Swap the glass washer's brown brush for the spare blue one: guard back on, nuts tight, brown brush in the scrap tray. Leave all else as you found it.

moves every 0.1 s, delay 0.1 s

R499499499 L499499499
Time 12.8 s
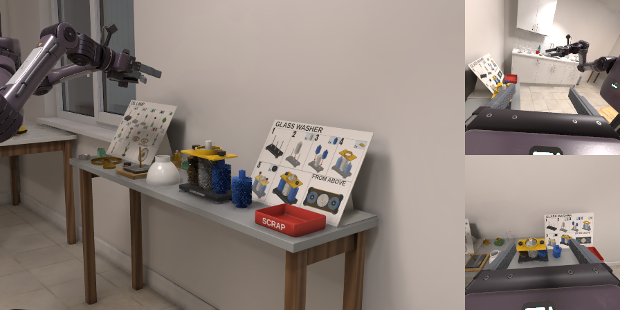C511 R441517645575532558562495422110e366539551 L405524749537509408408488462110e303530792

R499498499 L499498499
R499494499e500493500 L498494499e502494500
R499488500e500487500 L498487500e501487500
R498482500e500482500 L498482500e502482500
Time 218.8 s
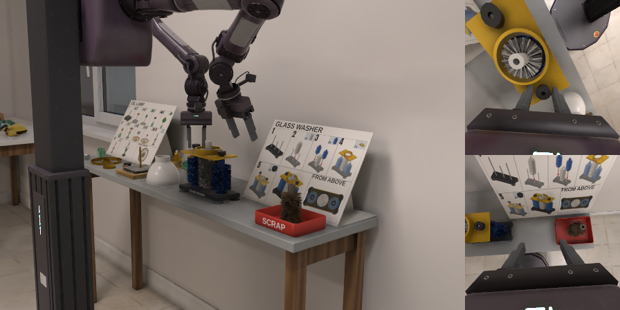C511 R512562636533590527564500423071e518468553 L470584717500600500400500495038e419465742

L498493500500492500500
L498487501500483500500
L498490500500468500500
L498497500500454500500
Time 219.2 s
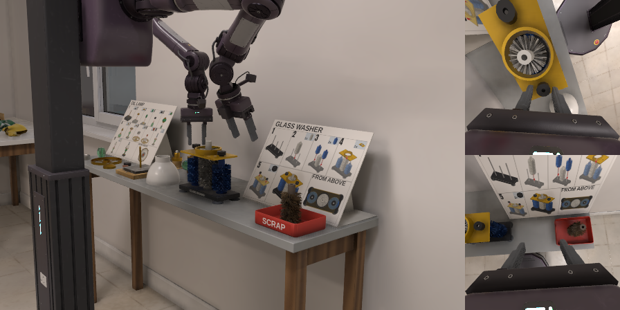C511 R512562636533590527564500423071e518468553 L470580717500600500406500467038e417465743

L498500500500448500500
L499500501500447500500
L498500500500447500500
L498500500500447500500
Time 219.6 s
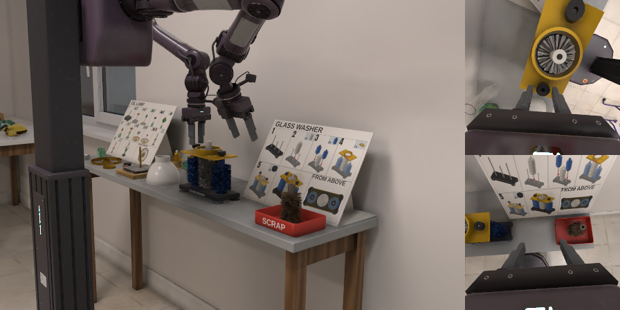C511 R512562636533590527564500423071e518468553 L470580717500600500459500409038e413472745

L499499500500446500500
L498499500500447500500
L498500499500447500500e497510500
L499500499500447500500
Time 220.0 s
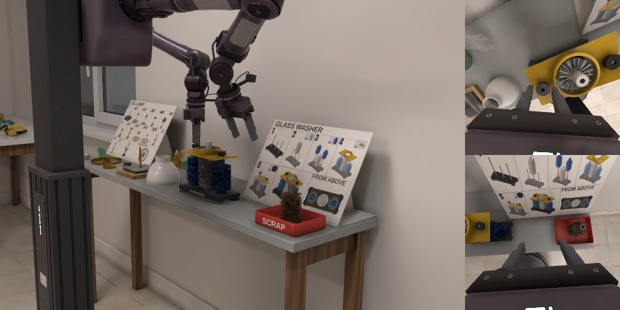C511 R512562636533590527564500423071e518468553 L470580717500600500540500408038e410478745

L500499500501447500500
L498499500501447500500
L498500500500447500500
L499500500500447500500
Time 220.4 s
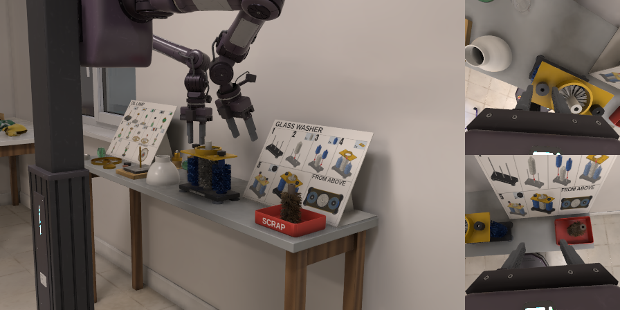C511 R512562636533590527564500423071e518469553 L470580717500600500594500467038e408483745

L499500500500447500500
L498500499500447500500e499505499
L498499500500447500500e502498500
L499499500500447500500
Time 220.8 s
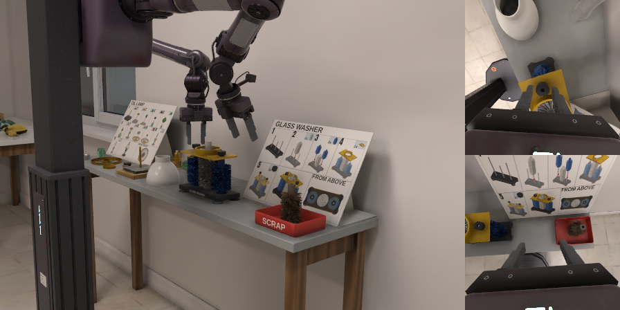C511 R512562636533590527564500423071e518469553 L470580717500600500588500547038e407485745

L499499500500447500500e502500499
L498501499500450500500e503498499
L499506499501462500500
L499512500500476500500
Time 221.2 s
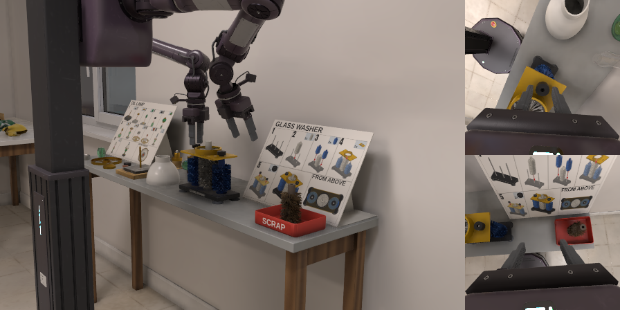C511 R512562636533590527564500423071e518468553 L470582717500600500536500593038e407487744

L499508500500489500500
L498502500500497500500
hold
L499499500500500499480
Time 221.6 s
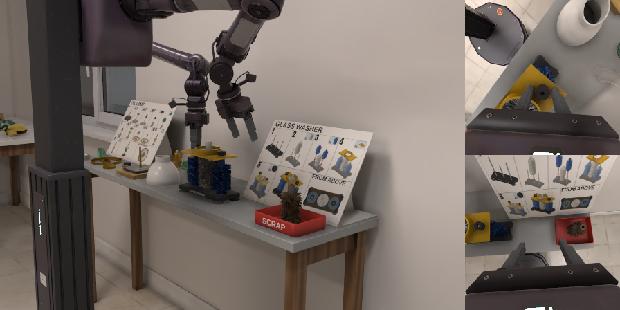C511 R512562636533590527564500423071e518468553 L470584717499600500525500597038e407488744

hold
hold
hold
hold
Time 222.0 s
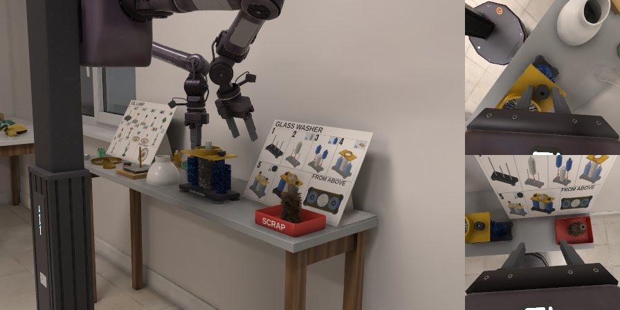C511 R512562636533590527564500423071e518468553 L470584717500600500526500597030e406488744

hold
L499499500500504500500
L499499500500522500500
L499499500500542500500
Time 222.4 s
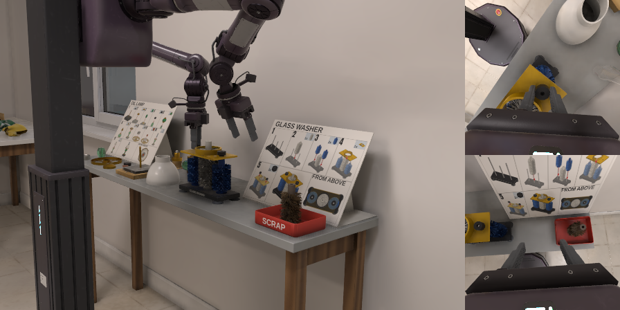C511 R512562636533590527564500423071e518468553 L470584717500600500540500592029e406488744

L499499500500550500500e508488501
L499500500500551500500
L499500500500552500500
L499500500500552500500
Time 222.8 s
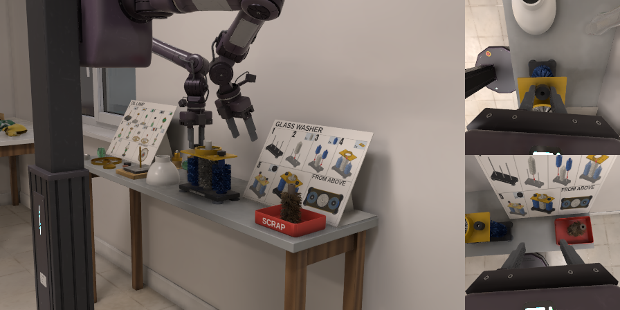C511 R512562636533590527564500423071e518469553 L470584717500600500593500536029e409483745

L499499500500552500500e509487499
L499499500500551500500
L499499500500551500500
L499499500500552500500
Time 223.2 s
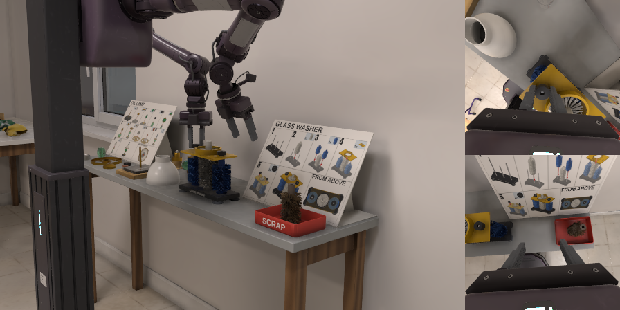C511 R512562636533590527564500423071e518469553 L470584717500600500591500459029e412477745

L499499500500552500500e508488498
L499499500500551500500
L499500500500551500500e509486497
L499500500500552500500
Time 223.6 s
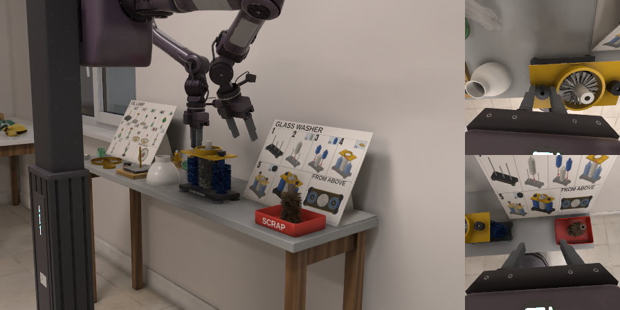C511 R512562636533590527564500423071e518468553 L470584717500600500534500406029e415472744

L499500500500552500500
L499500500500552500500e504496498
L499500500500551500500e499502500
L499500500500551500500e499500500
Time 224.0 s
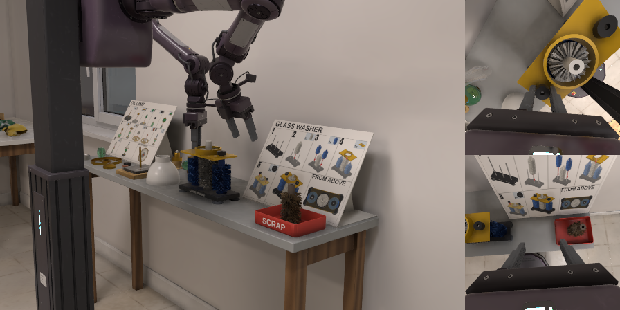C511 R512562636533590527564500423071e518468553 L470584717500600500456500410029e417469743

L499500500500551500500e502502499
L499499501500552500500e500503500
L499499501500552500500
L499499501500548500500
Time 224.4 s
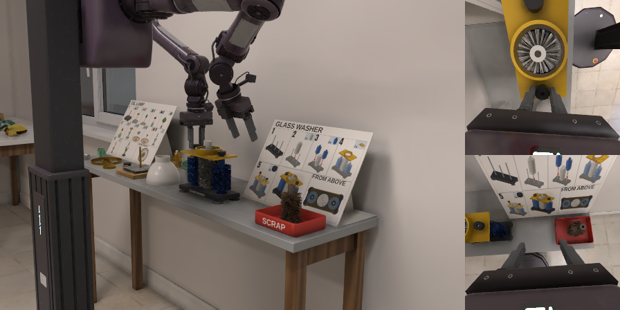C511 R512562636533590527564500423071e518469553 L470584717500600500405500469029e417468743

L500499501500529500500
L500499501500510500500e502502499
hold
hold
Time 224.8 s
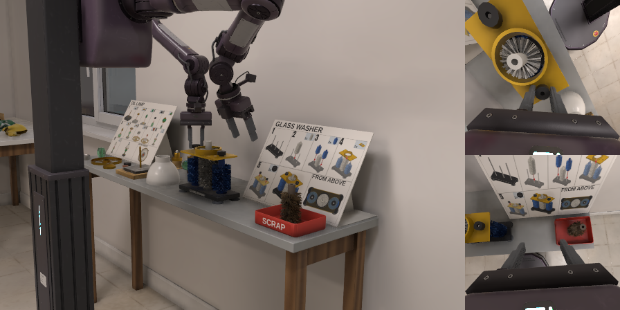C511 R512562636533590527564500423071e518469553 L470584717500600500400500496029e418467743

L499500500500500500500
hold
hold
hold
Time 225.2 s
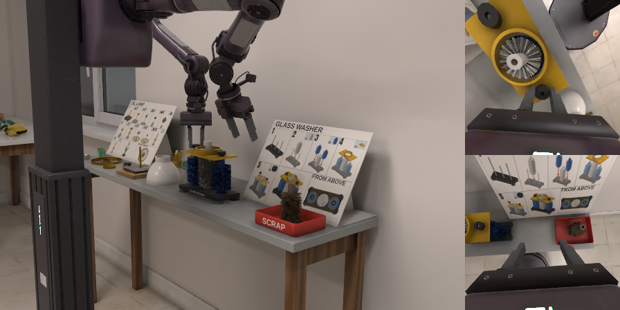C511 R512562636533590527564500423071e518469553 L470584717500600500400500496029e418467743

L499499500500500500500
hold
hold
hold
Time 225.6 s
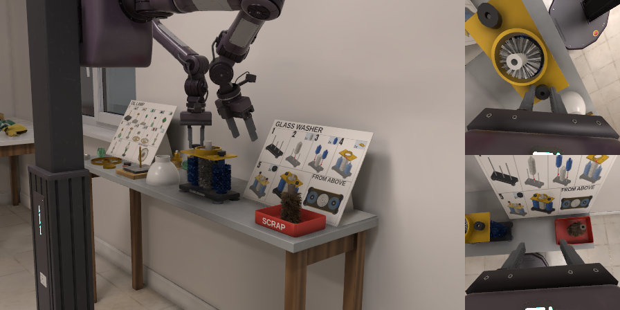C511 R512562636533590527564500423071e518469553 L470584717500600500400500496029e418467743

L499499500500500500510
hold
hold
hold
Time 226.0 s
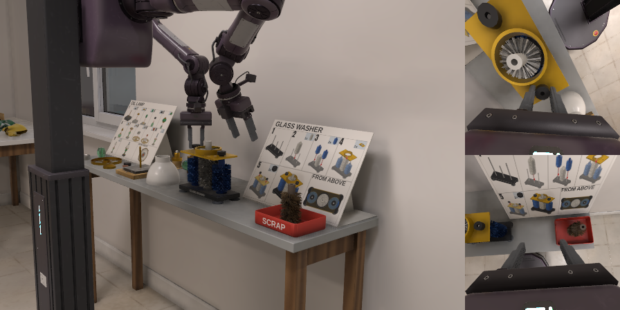C511 R512562636533590527564500423071e518469553 L470584717500600500400500496039e418467743

hold
L498495500500494500500
L499488500500486500500
L499488500500473500500
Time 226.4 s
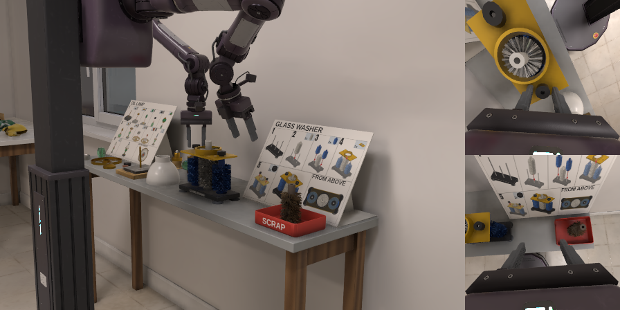C511 R512562636533590527564500423071e518469553 L470581717500600500401500486039e417467743

L498495500500458500500
L498499501500450500500
L499500500500448500500
L499500500500446500500
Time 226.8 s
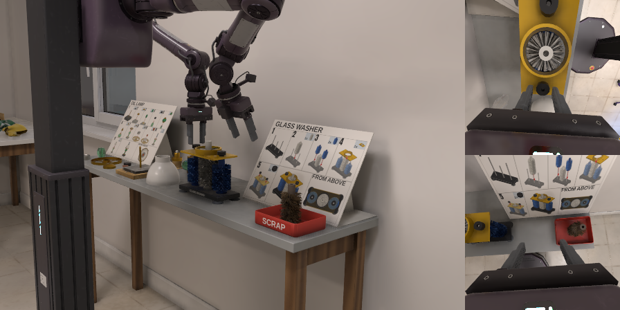C511 R512562636533590527564500423071e518469553 L470580717500600500435500424039e414472745

L498500499500447500500
L498500500500447499500
L498499500500447500500e496511500
L498499500500447500500
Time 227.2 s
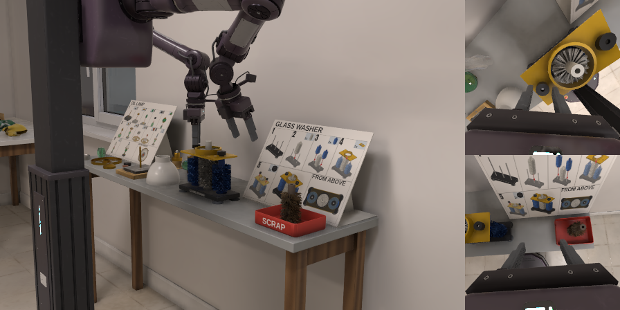C511 R512562636533590527564500423071e518469553 L470580717500600500512500401039e410477745

L499500500501447500500
L499500500501447500500
L499499499500447500500
L498500499500447500500e497509499
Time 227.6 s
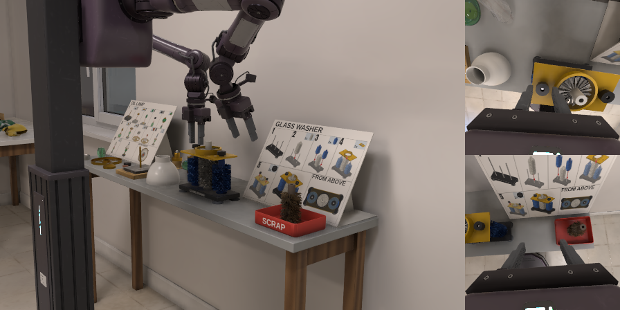C511 R512562636533590527564500423071e518469553 L470580717500600500581500441039e408483745

L498500500500447500500
L499499500500447500500
L499499500500447500500e501502499
L499500500500447500500e501499500
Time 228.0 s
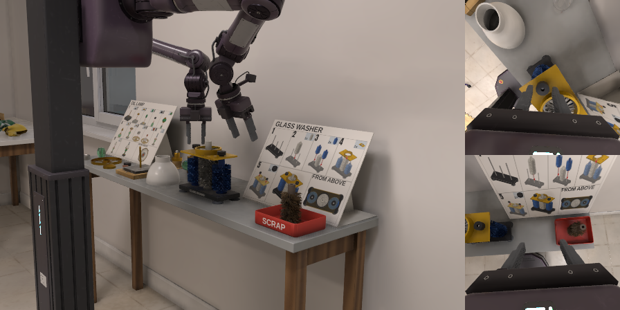C511 R512562636533590527564500423071e518469553 L470580717500600500598500519039e407486745

L499500500500447500500e501499500
L498500500500446500500e503499499
L499499499500447500500
L499503499500457500500e502501499
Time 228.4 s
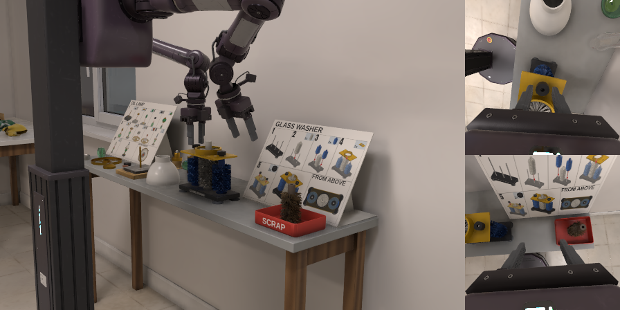C511 R512562636533590527564500423071e518469553 L470580717500600500553500585039e406486745

L498511500500471500500
L499511501500484500500
L499505500500494500500
hold
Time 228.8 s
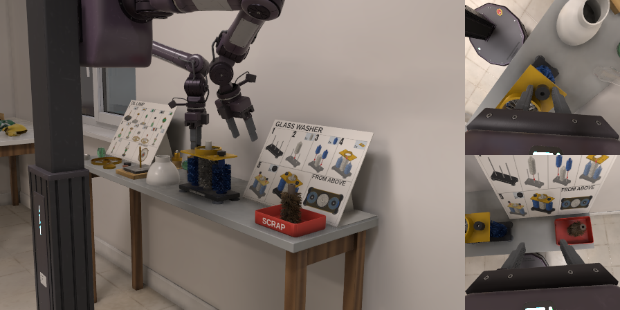C511 R512562636533590527564500423071e518469553 L470584717500600500525500597039e407488744

L498499499500500500480
hold
hold
hold
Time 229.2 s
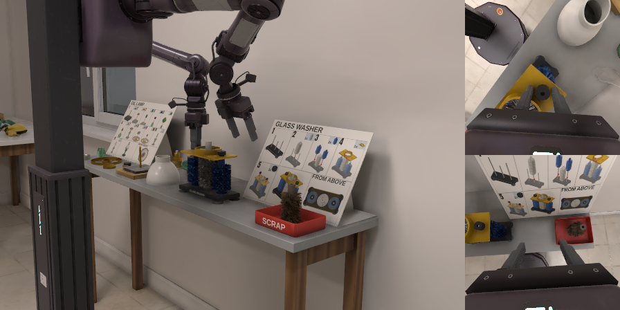C511 R512562636533590527564500423071e518469553 L470584717500600500525500597039e407488744

hold
hold
hold
L499499500500514500500e505494500
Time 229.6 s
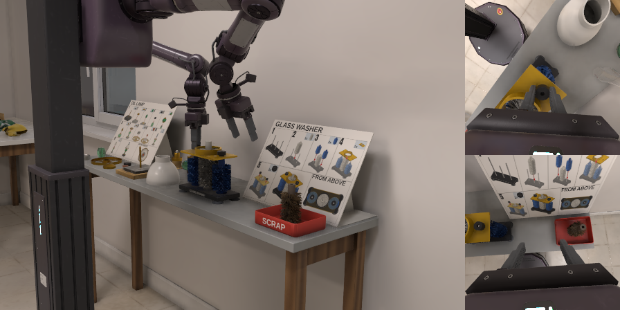C511 R512562636533590527564500423071e518469553 L470584717500600500525500597027e407488744

L499499500500536500500
L499499499500548499500
L499499499500551500500
L499499499500552500500e508487500
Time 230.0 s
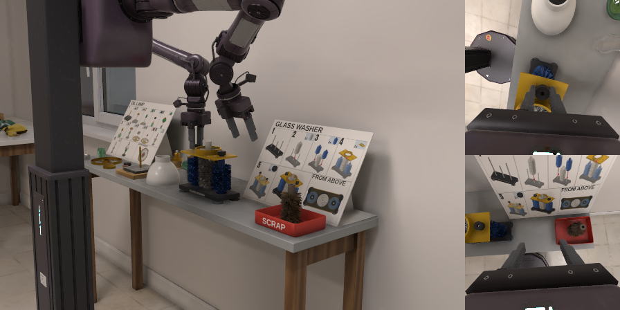C511 R512562636533590527564500423071e518469553 L470584717500600500579500561027e409483745

L499499499500552500500
L499499499500552500500
L499499499500551500500
L499499499500552500500e510485498
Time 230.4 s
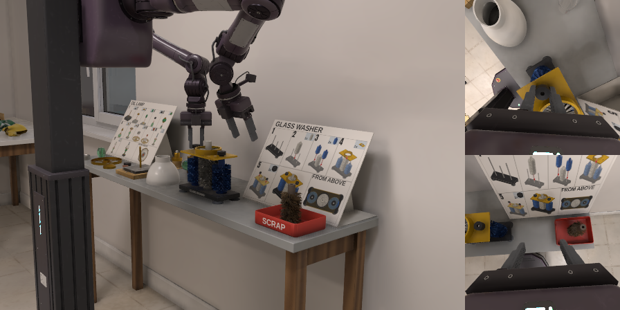C511 R512562636533590527564500423071e518469553 L470584717500600500599500486027e412478745

L499499499499552500500
L499499499500551500500
L499499499500551500500
L499499499500552500500
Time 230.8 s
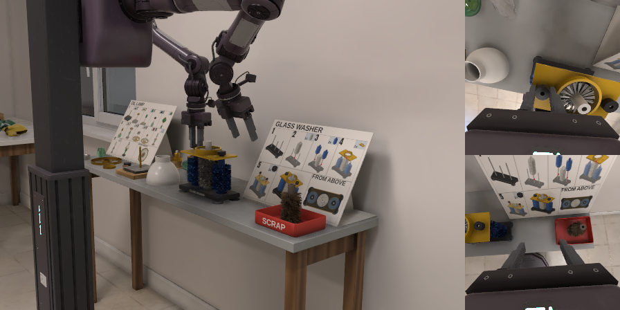C511 R512562636533590527564500423071e518469553 L470584717500600500559500419027e415472744

L499500500500552500500
L499499500500551500500e504493498
L499499500500551500500e502501499
L499499500500551500500e502502499
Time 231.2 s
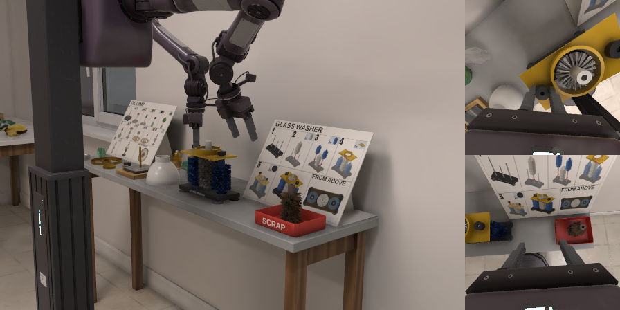C511 R512562636533590527564500423071e518469553 L470584717500600500483500402027e417469743

L499499500500552500500e501501499
L499499501500552500500e502502499
L499499501500551500500e502501499
L499499501500552500500e502502499
